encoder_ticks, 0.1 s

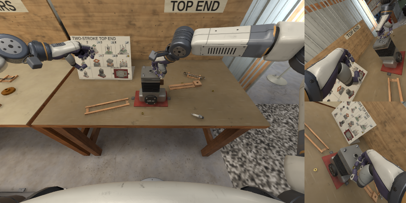R joints 111 30 -109 100 81 -50 45, 586 -30 215, 0 0 -100, 85 53 0, 1, tips 18 35 106, 18 58 108, 6 44 64, -10 41 57, -21 41 52. L joints 96 77 -88 104 123 -35 -33, 581 279 292, 35 -36 -87, -61 62 -50, 20, tips 17 -22 106, 17 -71 108, 6 -43 74, -10 -40 66, -21 -39 59. Torso joints 699. Base. Head 0 50. Camera 127 0 566, 64 0 -77, 0 -100 0
3310,2387,812,3182,2973,1475,2557,1,18,35,106,18,58,108,6,44,64,-10,41,57,-21,41,52,3138,2919,1043,3227,3452,1654,1673,20,17,-22,106,17,-71,108,6,-43,74,-10,-40,66,-21,-39,59,699,0,0,2048,2048,2621

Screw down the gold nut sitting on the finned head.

3340,2328,789,3207,2870,1332,2918,0,19,40,103,20,49,104,6,44,63,-10,42,56,-21,40,52,3138,2920,1043,3227,3451,1654,1674,20,17,-22,107,16,-72,107,6,-43,74,-10,-40,66,-21,-39,59,699,0,0,2048,2047,2621
